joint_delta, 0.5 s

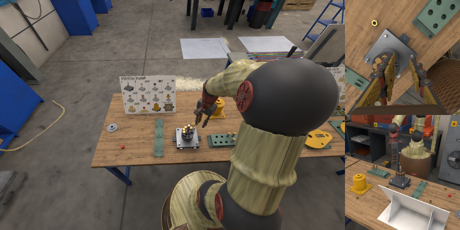R joints 28 -10 31 113 1 46 40, 396 -186 1056, 1 1 -100, -93 -36 -1, 28. Torso joints 249. Base. Camera 43 160 1734, 56 -25 -79, -40 -92 0

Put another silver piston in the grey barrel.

R641567532464488439337500 B500500500
